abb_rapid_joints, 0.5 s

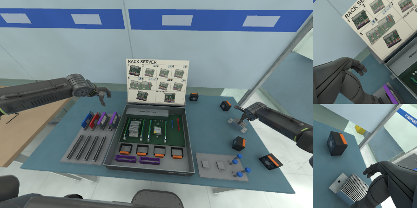R joints 67 59 -90 63 49 -50 75, 584 -530 62, -1 0 -100, 66 -75 0, 70, tips 12 -2 105, 20 81 106, 5 81 105, -8 34 55, -18 33 50. L joints 108 70 -118 108 64 -50 50, 546 330 216, 0 0 -100, -100 -1 0, 58, tips 13 -4 105, 20 -75 105, 6 -74 105, -8 -34 56, -18 -33 50. Torso joints 773. Base. Camera 134 6 638, 69 6 -72, 8 -100 0
T_ROB_R: MoveAbsJ [67.2,58.7,-90.3,63.0,49.3,-50.3,74.7], vmax, fine, tool0;
T_ROB_R: g_MoveTo 70.2;
T_ROB_R: Set_thumb [12.1,-2.2,104.5];
T_ROB_R: Set_index [20.3,80.6,105.7];
T_ROB_R: Set_middle [5.4,80.6,105.1];
T_ROB_R: Set_ring [-8.1,33.7,55.1];
T_ROB_R: Set_little [-18.0,32.9,49.9];
T_ROB_L: MoveAbsJ [108.3,69.6,-118.2,108.0,64.3,-49.8,50.1], vmax, fine, tool0;
T_ROB_L: g_MoveTo 57.6;
T_ROB_L: Set_thumb [12.6,-4.1,104.6];
T_ROB_L: Set_index [20.1,-74.7,105.4];
T_ROB_L: Set_middle [5.6,-74.0,104.7];
T_ROB_L: Set_ring [-8.0,-33.6,55.6];
T_ROB_L: Set_little [-18.2,-33.0,49.8];
Set_torso [772.8];
Set_base [0.0,0.0,0.0];

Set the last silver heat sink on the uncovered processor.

T_ROB_R: MoveAbsJ [66.1,57.9,-90.3,61.4,48.8,-49.1,75.9], vmax, fine, tool0;
T_ROB_R: Set_thumb [12.2,-2.2,104.5];
T_ROB_R: Set_index [20.3,80.7,105.7];
T_ROB_R: Set_middle [5.4,80.8,105.1];
T_ROB_R: Set_ring [-8.1,33.8,55.1];
T_ROB_R: Set_little [-17.8,32.9,50.0];
T_ROB_L: g_MoveTo 57.9;
T_ROB_L: Set_thumb [12.7,-4.5,104.6];
T_ROB_L: Set_index [20.1,-74.8,105.4];
T_ROB_L: Set_middle [5.5,-74.2,104.7];
T_ROB_L: Set_ring [-8.0,-33.6,55.7];
T_ROB_L: Set_little [-18.1,-33.0,49.9];
Set_base [0.0,-0.1,0.0];
